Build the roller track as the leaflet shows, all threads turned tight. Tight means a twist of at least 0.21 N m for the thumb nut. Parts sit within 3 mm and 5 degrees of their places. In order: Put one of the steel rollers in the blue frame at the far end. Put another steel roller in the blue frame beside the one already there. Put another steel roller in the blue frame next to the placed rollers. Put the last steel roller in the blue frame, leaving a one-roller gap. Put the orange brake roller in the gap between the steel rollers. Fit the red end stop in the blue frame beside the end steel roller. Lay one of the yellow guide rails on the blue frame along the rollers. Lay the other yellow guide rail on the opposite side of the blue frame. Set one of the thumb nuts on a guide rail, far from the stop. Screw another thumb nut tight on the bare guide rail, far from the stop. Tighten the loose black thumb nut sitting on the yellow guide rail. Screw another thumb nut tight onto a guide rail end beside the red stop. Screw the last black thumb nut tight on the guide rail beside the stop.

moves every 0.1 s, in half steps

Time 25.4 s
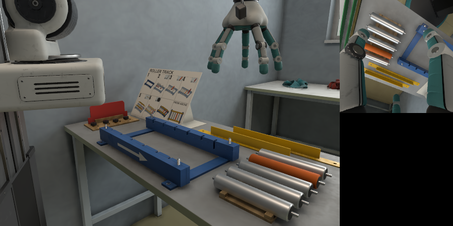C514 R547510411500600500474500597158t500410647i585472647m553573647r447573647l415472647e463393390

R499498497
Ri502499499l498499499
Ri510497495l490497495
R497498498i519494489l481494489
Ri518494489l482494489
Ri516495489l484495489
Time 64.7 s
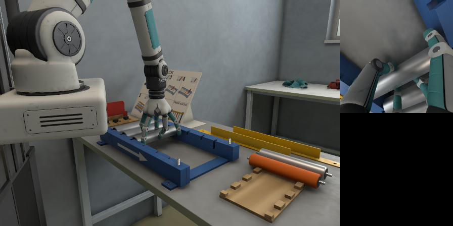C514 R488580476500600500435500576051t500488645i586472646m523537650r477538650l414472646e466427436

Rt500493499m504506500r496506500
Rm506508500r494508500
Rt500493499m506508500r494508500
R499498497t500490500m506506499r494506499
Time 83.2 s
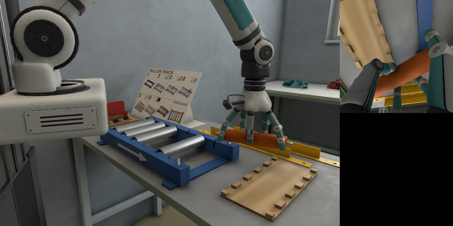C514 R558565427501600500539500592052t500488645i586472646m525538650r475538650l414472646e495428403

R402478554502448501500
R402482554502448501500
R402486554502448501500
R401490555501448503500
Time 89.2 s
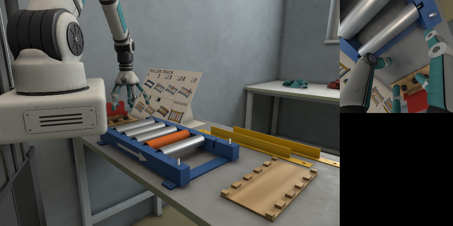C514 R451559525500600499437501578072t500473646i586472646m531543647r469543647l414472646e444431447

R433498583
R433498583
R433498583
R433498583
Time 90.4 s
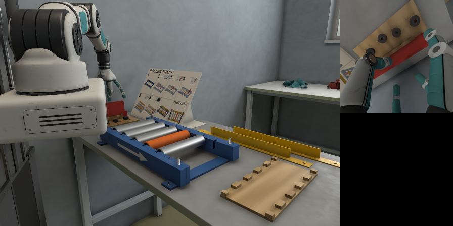C514 R417560569500600499438501578072t500473646i586472646m531543647r469543647l414472646e428473470

R501498498
hold
hold
hold
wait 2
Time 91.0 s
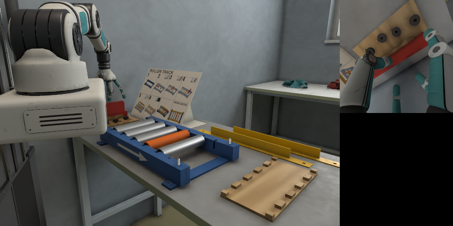C514 R418560570500600500437500578072t500473646i586472646m531543647r469543647l414472646e428474470

R502498497
hold
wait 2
R500514496t500503500i527491483m498497500r502497500l473491483
R502530494t500504500m496494500r504494500
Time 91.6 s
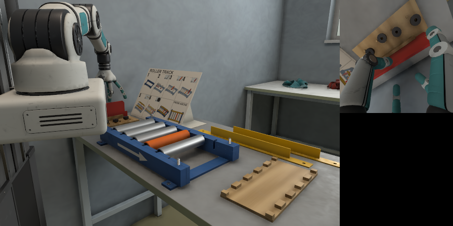C514 R418563569500600499437500578070t500475646i598468640m530542647r470542647l402468640e429474470

R500536496t500504500m494492500r506491500
R499530497t500504500m493490500r507490500
R500526496t500504500m493490500r507490500
R500520496m493490500r507490500
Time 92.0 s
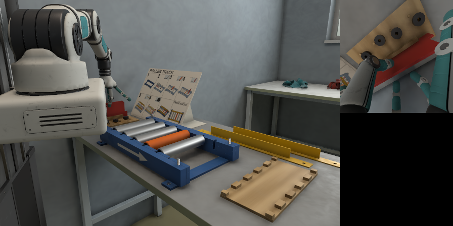C514 R418569569500600499437500578049t500480646i612463630m522531647r477531647l387463630e428478471

R500510496m493490500r507490500
Rm493490499r507490499
Rm493490499r507490499
Rt500501500m498497500r502497500
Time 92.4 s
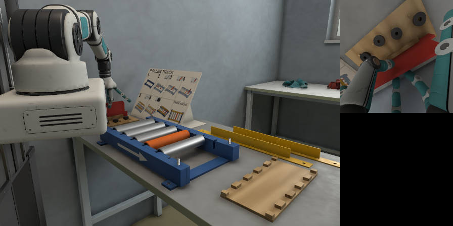C514 R418570569500600500437500578030t500481646i613463629m515520646r485520647l387463629e428479471

Rt500506497i499500501m498498498r502497498l501500501
Rt500500501i500500499m500499500r501499500l500500499
Rt500499500m498497500r503496500
Rm499498501r502498501
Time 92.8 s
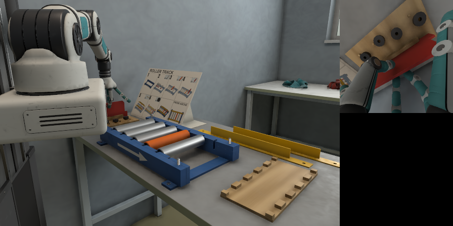C514 R418570569500600500437500578026t500482646i610464632m514518646r487518646l390464632e428479471

Rt500499500m498497500r502497500
Rt500502500m497497500r503496500
Rt500504500m497497500r503496500
Rm497497500r503496500
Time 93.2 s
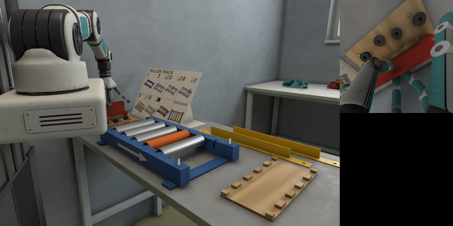C514 R418570569500600500437500578019t500484646i609465633m511515646r490514647l391465633e428479471

Rt500504500m498496500r503496500
Rt500504500m498496500r503496500
Rt500504500m498496500r503496500
Rt500504500m497496500r503495499
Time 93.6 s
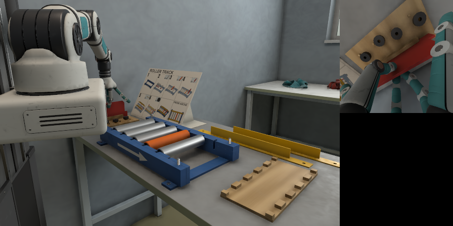C514 R418570569500600500437500578009t500488646i609465633m509511647r493510647l391465633e428479471

Rt500504500m497496500r503495499
Rt500501501m497496500r501499500
Rt500499500m496496500
Rm495494500
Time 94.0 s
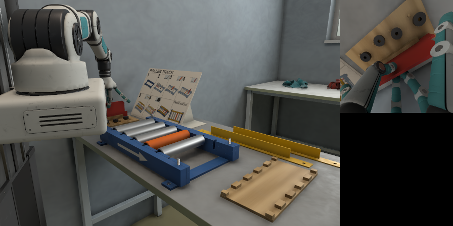C514 R418570569500600500437500578007t500488647i609465633m507509648r493509648l391465633e428479471

Rt500507496i503499497m496495496r504494496l497499497
Rt500514493i501500499m493491492r508490493l499500499
Rt500520488i498501502m490488488r512486489l503501502
Rt500518489i495502504m490487489l505502504
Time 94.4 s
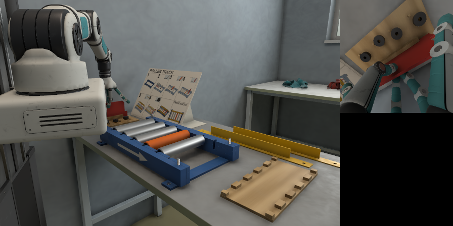C514 R418570569500600500437500578003t500491646i606466635m506508647r494508647l395466636e428479471

R501490498i495502504l505501504
R501476498t500516490i495501504l502501502
R502456494i495501504l501500500
R505436489
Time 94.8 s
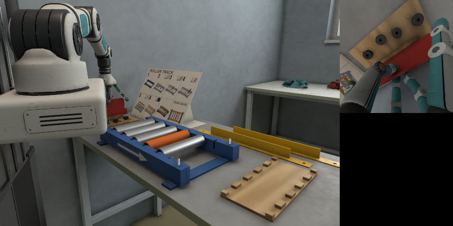C514 R418564569500600500437500578003t500491646i601467639m506508647r494508647l400468640e429476471

R514428478i498501501l501500501
R531436458l505502503
R545448441i499500500r511486489
R555460428i496501502m490488490l503501502
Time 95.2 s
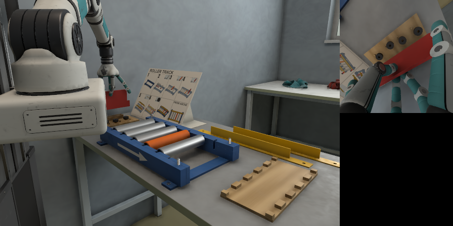C514 R425552560500600500437500578003t500491646i598468640m506508647r494508647l404469642e431456465

R563468419i495502503l503501501
R566476414i495502503l503501501
R570482412i495502502l502501501
R569486414500498500500l504501502
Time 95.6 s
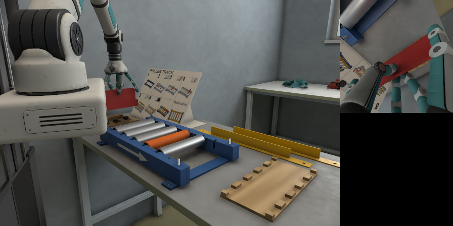C514 R439548542500600500437499578003t500491646i592470644m506508647r494508647l407470643e438437453

R568490413
R568492413i498501501
R569494411
R569496411
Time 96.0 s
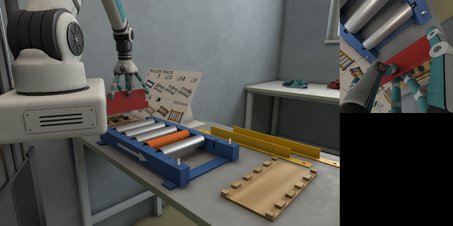C514 R454547523499600501437499578003t500491646i590471645m506508647r494508647l410471645e444426441

R568498413
R568498413t501516490r511485488l501500500
R568500413
R568502413
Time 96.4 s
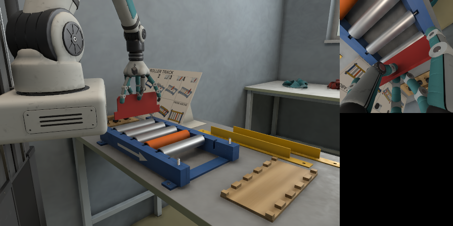C514 R468548504499600501437499578003t500491646i589471645m506508647r494508647l411471645e449418430

R569502414499498497500
R568502413
R568502413t501516490m491489491r512485488
R568504413
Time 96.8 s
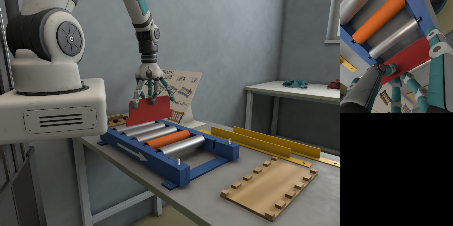C514 R483549486500600501436499577003t500491646i589471645m506508647r494508647l411471645e453414421

R568504413
R568504413
R568504413
R568504413
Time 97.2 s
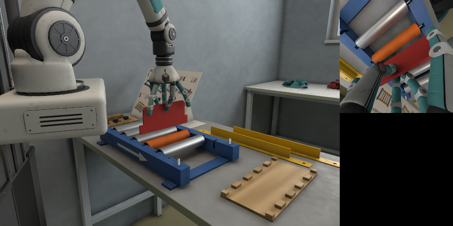C514 R497550467500600501436499577003t500491646i589471645m506508647r494508647l411471645e457411413

R568504413498498499500
R568504413
R568504413
R562504418
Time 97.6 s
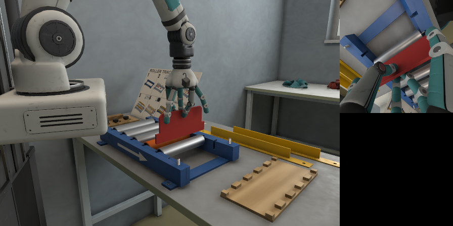C514 R512552449500600501435499576003t500491646i589471645m506508647r494508647l411471645e462411406

R555506428
R541508448t501516490m490490492r512484487
R526508467t501516490
R512504484t501516490
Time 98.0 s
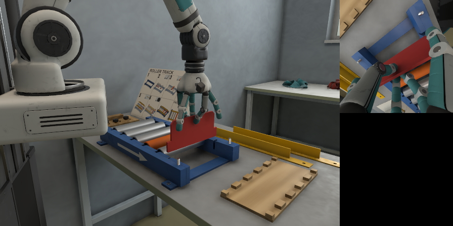C514 R520554439500600501435499576003t500491646i589471645m506508647r494508647l411471645e466411403

R504500493t501516490
Rt501516490
Rt501516490
Rt502516490r513484487
Rt502516490
Rt502516490
R497498498t502515490
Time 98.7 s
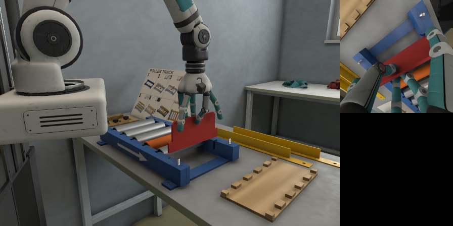C514 R520554439500600500435500576003t500492646i589471645m506508647r494508647l411471645e467412403

Rt502515490r513484486
Rt502515490
R498498499t502515490
Rt502515490
R499502497t502515490
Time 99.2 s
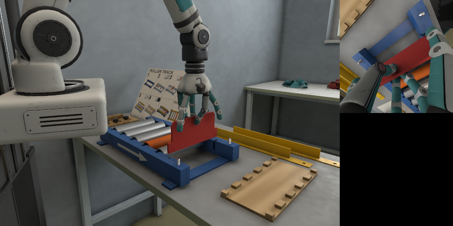C514 R520554439500600500435500576003t500492646i589471645m506508647r494508647l411471645e467412403

R499510497t502515490
R499520497503502499500t502515490
R498530496t502515490m491490492
R498532496t502515490
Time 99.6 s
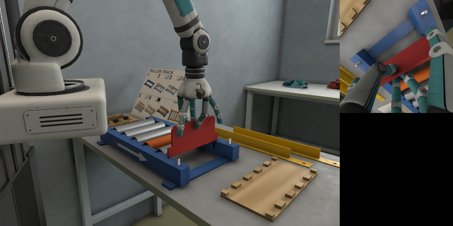C514 R520558439500600501436499577003t500492646i589471645m506508647r495508647l411471645e470413405

R499530497t502515490
R499526497t502515490m490491492r513483486
R499522497t502515490
R498516499t502515490
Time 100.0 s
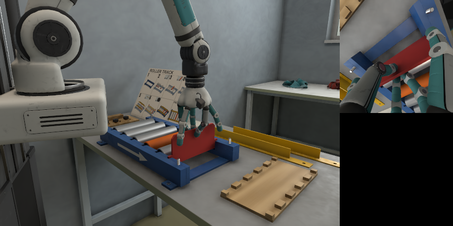C514 R520565439500600501436499577003t500491646i589471645m506508647r495508647l411471645e474416408

R498506499t502515490
Rt502515490
Rt502515490m491491493
Rt503515490
Rt501509495m495495496r508490493
Rt500501500m499499500r501499500
Rt500499500m500501500r500501500
hold
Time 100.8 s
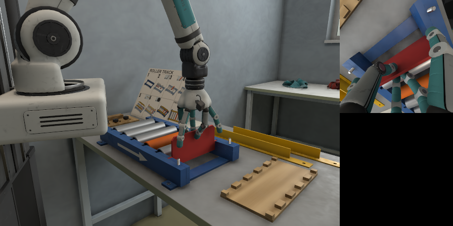C514 R520566439501600501436499577006t500490647i589471645m507509648r494509648l411471645e475416408

R499492497t500499499m500501499r500500499
R499476497m500501499r500500499
R501456498t500496499m502503499r498503499
R503440499500502500500t500493500i511496494m503505500r497504500l489496494
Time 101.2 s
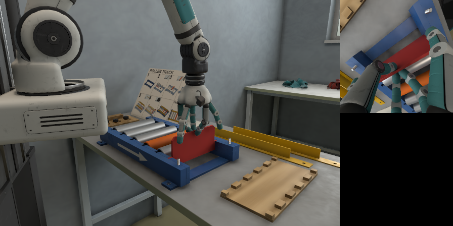C514 R520561439501600501436499577009t500488646i589471645m508510647r493510647l411471645e471414406

R521438508500512500500t500494500i516495491m503504500r497504500l484495491
R549448524500528500500i517494489l483495489
R576466537499542502500i512496491l487496491
R592484545499552502500i509497493l491497492
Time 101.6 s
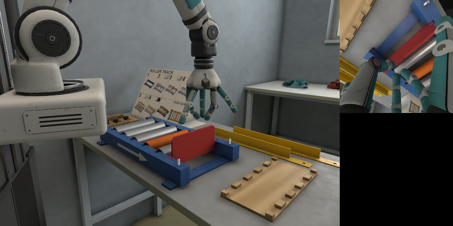C514 R529550444501600501452499587019t500482646i606466635m511514647r490514647l394465635e470413405

R598498548500556500500i506498495l494498495
R598506548500556500500l496499497
R596510547500556500500i502499498
R596514547501556498500
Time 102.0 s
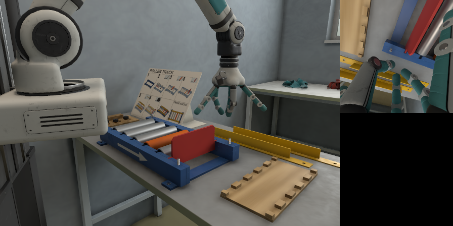C514 R551551454500600500491500600019t500482646i613464629m511514647r490514647l387463629e484423413

R594520546501556498500
R594524546501554498500m499500500l498499498
R594528546501554498500
R594530546501554498500l498499498
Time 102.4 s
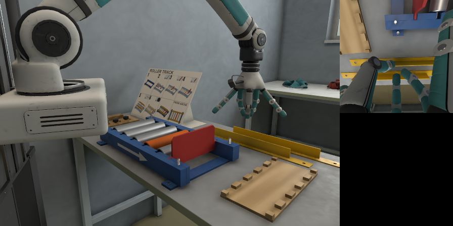C514 R572557464500600500532500595019t500482646i612464630m510514647r490514647l388463630e498439420

R589534543501552498500
R583536541501548498500
R575538538501544498500
R563542531501536498500
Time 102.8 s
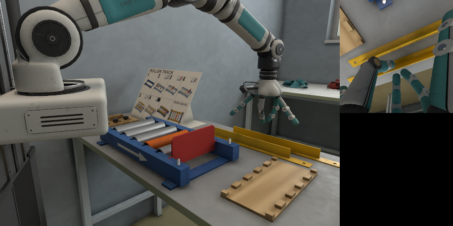C514 R590565473499600499564501577019t500482646i612464630m510514647r490514647l387463629e509462426

R553544524501530498500
R537540516502522497500
R519534507502512497500
R508520503501504498500
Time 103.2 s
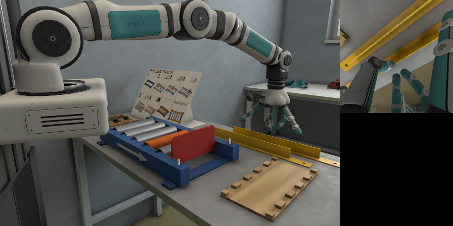C514 R599574477500600500576500565019t500482646i612464630m510514647r490514647l387463629e514481428

hold
hold
hold
hold
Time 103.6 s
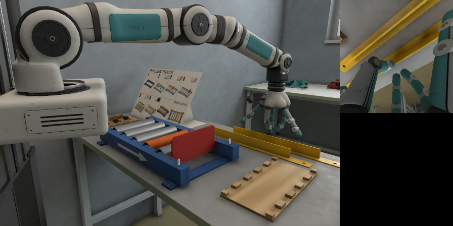C514 R599575478500600500576500565019t500482646i612464630m510514647r490514647l387463629e514484429

hold
R498512496
R498524496
R498530496
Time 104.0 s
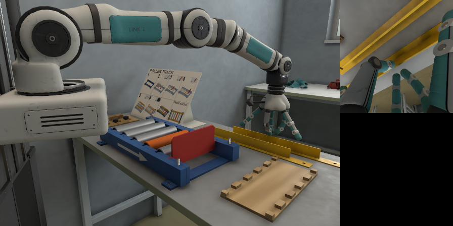C514 R599579478500600500576500565019t500482646i612464630m510514647r490514647l387463629e514486429

R498526496
R498524496
R497518498
R497508498
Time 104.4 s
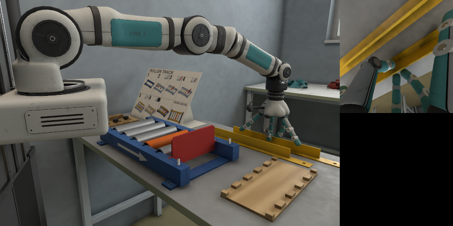C514 R599584478500600500576500565019t500482646i612464630m510514647r490514647l387463629e515490429

hold
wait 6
Rt500502501m498496500r502497500
Rt500504501m497495500r503496500
Rr503495500
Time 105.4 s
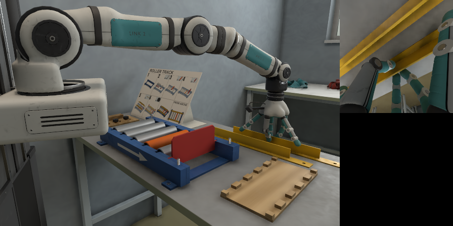C514 R599584478500600500576500565015t500484647i612464630m509512647r491512647l387463629e515491429

Rt500506499m496495499r503495499
Rt500506499m496495499r503495499
Rt500506500m496495500r504495500
Rt500504500m495494502
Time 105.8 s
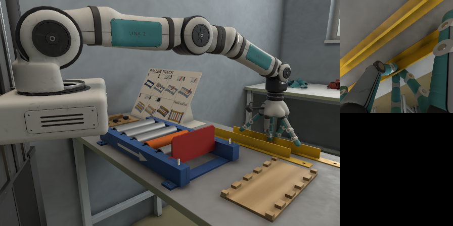C514 R599584478500600500576500565004t500490647i612464630m506508648r493508647l387463629e515491429

Rt500501499m497497500
Rt500510493i499500500m493491491r507492493l502501502
Rt500519486i497501503m488484483r512486486l505502504
Rt500524482i494502505m485480479r515482482l507503506
